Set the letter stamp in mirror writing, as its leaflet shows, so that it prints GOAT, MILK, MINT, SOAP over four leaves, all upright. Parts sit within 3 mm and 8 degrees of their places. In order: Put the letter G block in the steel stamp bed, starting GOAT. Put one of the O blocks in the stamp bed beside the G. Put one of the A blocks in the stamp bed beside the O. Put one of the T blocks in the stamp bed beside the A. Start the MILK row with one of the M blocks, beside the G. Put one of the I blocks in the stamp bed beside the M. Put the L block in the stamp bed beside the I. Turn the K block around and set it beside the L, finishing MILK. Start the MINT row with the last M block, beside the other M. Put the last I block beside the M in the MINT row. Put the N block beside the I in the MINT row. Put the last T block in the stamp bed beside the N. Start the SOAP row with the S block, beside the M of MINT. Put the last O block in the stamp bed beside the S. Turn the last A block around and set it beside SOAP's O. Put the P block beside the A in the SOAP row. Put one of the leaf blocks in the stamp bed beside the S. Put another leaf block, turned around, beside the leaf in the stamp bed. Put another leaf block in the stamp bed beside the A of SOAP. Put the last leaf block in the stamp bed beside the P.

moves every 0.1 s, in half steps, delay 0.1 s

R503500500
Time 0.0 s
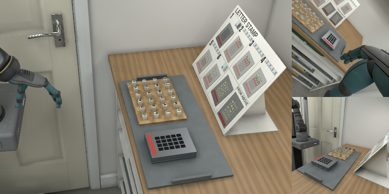C539 R437661443500600500599500513081t513490603i518589604m503590605e356620491

B504498502
B515492506
B530485512
B543479516
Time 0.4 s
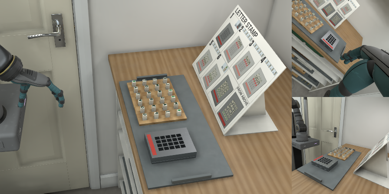C539 R443661443501600500599499514081t513490603i518589604m503590605e362620489

B551475519
R501500499 B552474520
B548476520
B539480516
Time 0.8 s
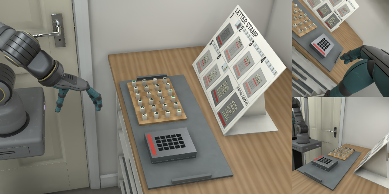C539 R469661440500600500598500520081t513490603i518589604m503590605e384620483

B526487510
hold
hold
hold
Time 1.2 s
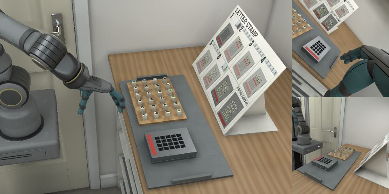C539 R476661440500600500598500522081t513490603i518589604m503590605e391620481

hold
hold
hold
hold
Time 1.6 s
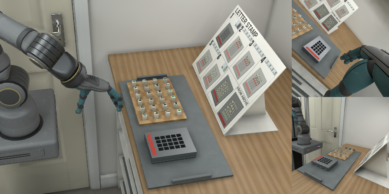C539 R476661440500600500598500521081t513490603i518589604m503590605e391620481

hold
Ri499500500m500492500
Ri497500500m500471494
Ri496500500m501453476
Ri496500500m502456463
Rm502474466
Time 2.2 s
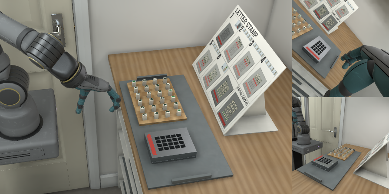C539 R476661440500600500598500521069t513490603i515589604m503552593e391620481

hold
hold
Rm500500495
R504502504t500503501i500496501
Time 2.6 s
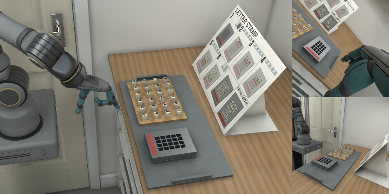C539 R476661440500600500598500521060t513490603i513588604m505536566e391620481

R512512519t500509501i500490501
R521526538t500511501i500488501
R533542559t500512500i500491499
R542554578t500511500i500492499
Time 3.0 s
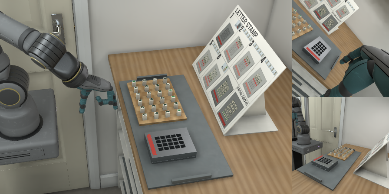C539 R477663443500600500598500521045t513499605i513576606m505537563e390620481

R549566591t500512500i500490500
R553574598t500513500i500487500
R556578601t500508500i500493500
R556582604t500504500i500496500m500500499
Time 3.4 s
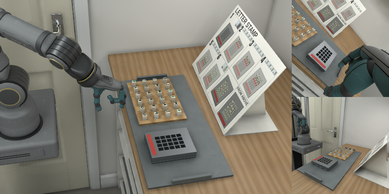C539 R485673457500600500598500521026t513512605i513564605m505537563e390620482

R556586604t500499500i500498500m501500500
R554588603t500503500m501500500
R554592603t500504500m500500501
R554594603i500496499m499500500
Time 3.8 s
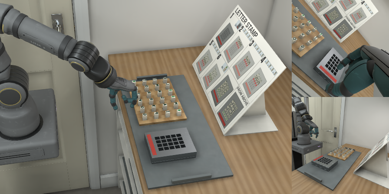C539 R493686473500600500598500521022t513515605i513562605m506537562e397619483

R556598604t500501500i500499500
R554596600t500502500i500498500
R549592591t500501500i500501501
R542580578
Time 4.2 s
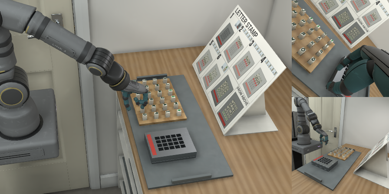C539 R501701489500600500598500522018t513518605i513560605m505537562e409618487

R532562558
R521542540
R512522522
R507510510500500500500
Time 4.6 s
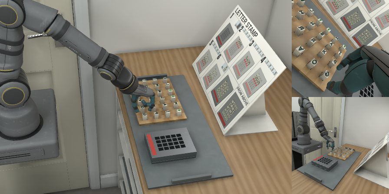C539 R506711498500600500598500521018t513518605i513561606m505537562e418619491

hold
hold
hold
hold
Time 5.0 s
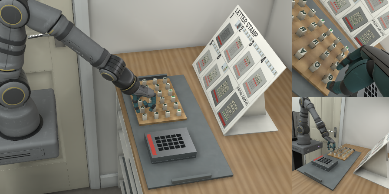C539 R507712499500600500598500521018t513518605i513561606m505537562e418619492

hold
R501498499
R503498500
hold
R503498500
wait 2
R501516499t500501500i500497500
R501530499t500505500i500493500
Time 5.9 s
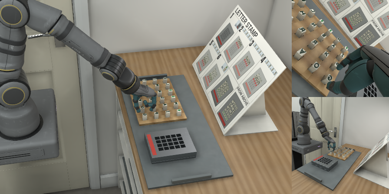C539 R507712499500600500598500521018t513518605i513561606m505537562e418619492

R500534497
R501528499t500505500i500493499
Rt500505500i500492499
hold
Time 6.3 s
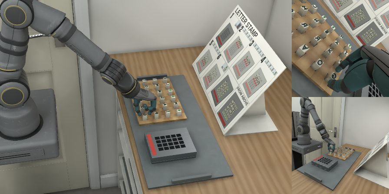C539 R507716499500600500598500521009t513523605i513553606m505537562e422620492

R500502500t499505500i500495500
Rt499503500i500498500
Rt500504499i501496499
R500498500t501507498i501492497m501500498
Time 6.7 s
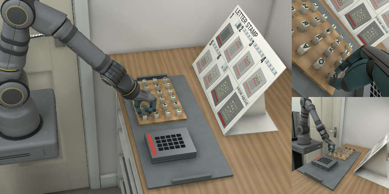C539 R507717499500600500598500521005t512526605i513550606m505537562e422620492

R500488500t502510496i502489495m501500497
R501474499i501490496
R506454495t501512496i502489496m500500497
R513442485i502490497m500500497
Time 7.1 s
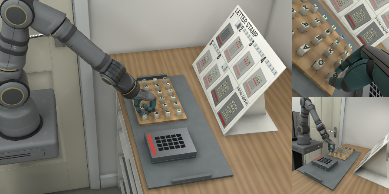C539 R507715499500600500598500522003t513527604i513548605m506537560e420620492

R524446470
R537460455
R553472434500502500500t501511497i501489496m500500497
R567478419
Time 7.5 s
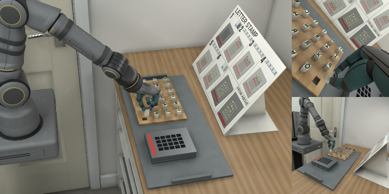C539 R511707495500600500598500521003t513527604i514548605m506537557e420620491

R576484408500502500500
R580488404500502500500m500500498
R580494404
R580500404500504497500
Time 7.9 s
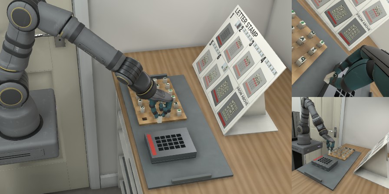C539 R522704481499600500598501520003t513527604i513548605m506537554e431624491

R573504411
R564508422
R548508440500502500500
R533508456
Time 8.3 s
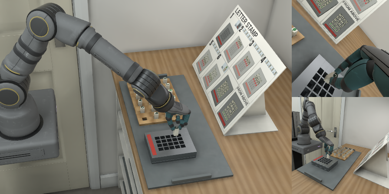C539 R533705468500600500598500519003t513527604i513548605m506537553e442630487

R518514475
R509522489
hold
R501512499
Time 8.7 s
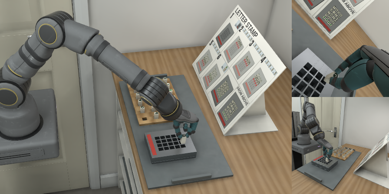C539 R536707463499600500598501518003t513527604i513548605m506537553e445632486

hold
R500502500
hold
hold
hold
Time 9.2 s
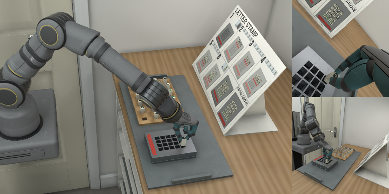C539 R537709463500600500598500519003t513527604i513548605m506537553e445633486

R500502500
R503506500
R503512500
R501516499
R501524499
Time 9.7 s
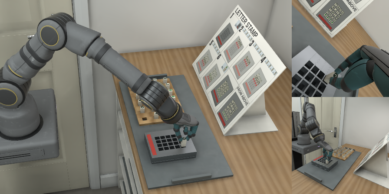C539 R537710464500600500598500519003t513527604i513548605m506537553e446633486

R499530499
R500526500
R500516500t502511497m500501499
hold
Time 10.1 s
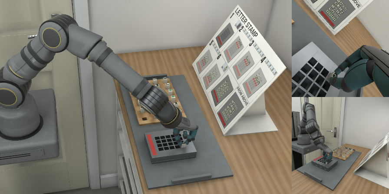C539 R537714463499600500598501518003t513527604i513548605m506537553e447634485

hold
hold
R500502500t501508498i501491497
Rt500503499i500497499
R500504500t500499500i500501500
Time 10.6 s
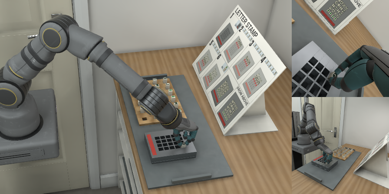C539 R537714463500600500598500519004t513527604i513548605m506538553e447634485

Rt500499500
Rt500498500i500502500
R500498500t500498500i499503500
R500486500t500494500i499508500m500500501
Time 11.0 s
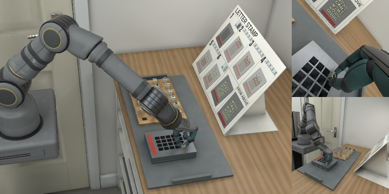C539 R537715463500600500598500518007t513525605i513550605m506538553e447634485

R499476501t500492500i500510500m500500502
R490472515t500495500i500508500m500499506
R477478535m500498507
R460484559m500499506
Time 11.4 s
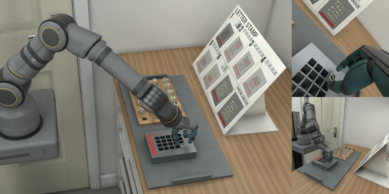C539 R536712464500600500598500519018t513518605i513560605m506537556e445632486

R445486579500498500500m499500505
R434490594
R428494602
R427498606500498500500
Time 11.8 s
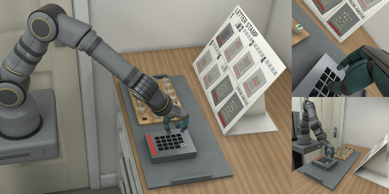C539 R528710476500600500598500519018t513518604i513561606m505537562e435626490

R425502608
R424508609501496501500
R424514606
R430516598
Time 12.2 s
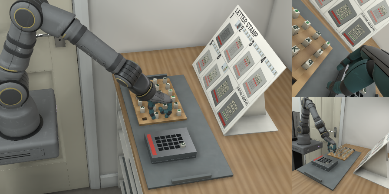C539 R516710493500600500598500520018t513518605i513561606m505537562e424621492

R440518585
R455514566500498500500
R469512546
R482508525
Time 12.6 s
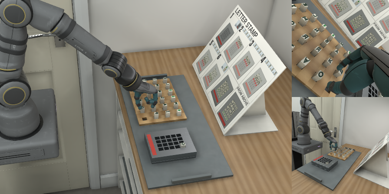C539 R507713506500600500598500521018t513518605i513561606m505537562e418619493

hold
R497500506
hold
hold
